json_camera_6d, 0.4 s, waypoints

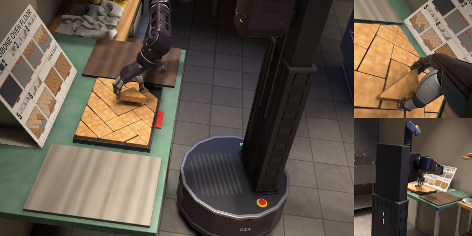R -159 -87 1612, -8 75 66, -96 13 -26, 64, tips 12 3 105, 22 79 105, 4 81 105, -8 35 47, -18 35 43. Base. Camera 1876, 8 -75 -65
{"arm": {"position": [-0.159, -0.087, 1.612], "rotation": [0.279, 0.651, -0.706, -0.957, 0.126, -0.262], "gripper": 0.064, "thumb": [0.012, 0.003, 0.105], "index": [0.022, 0.079, 0.105], "middle": [0.004, 0.081, 0.105], "ring": [-0.008, 0.035, 0.047], "little": [-0.018, 0.035, 0.043]}, "base": [0.000, 0.000, 0.000]}

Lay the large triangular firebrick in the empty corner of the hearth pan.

{"arm": {"position": [-0.158, -0.087, 1.611], "rotation": [0.279, 0.653, -0.705, -0.957, 0.126, -0.262], "gripper": 0.049, "thumb": [0.013, 0.015, 0.105], "index": [0.020, 0.073, 0.106], "middle": [0.005, 0.073, 0.105], "ring": [-0.008, 0.035, 0.048], "little": [-0.018, 0.035, 0.043]}, "base": [-0.034, 0.065, -0.170]}
